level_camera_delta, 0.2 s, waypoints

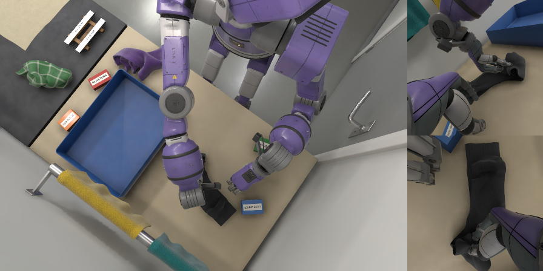R -30 1267 80, -5 55 84, -1 84 -55, 0, tips 15 36 125, 22 51 126, 4 50 124, -12 47 122. L 124 1218 37, 0 100 0, 78 0 62, 40, tips 15 -19 124, 21 -75 125, 4 -75 125, -12 -75 122. Base. Camera 1302, 0 99 15, 100 0 0

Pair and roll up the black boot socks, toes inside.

R499500499500499501500t504534483i497480490m501492495r500500500 L500500500500500500499t500500500i500499500m500500500 B500500500
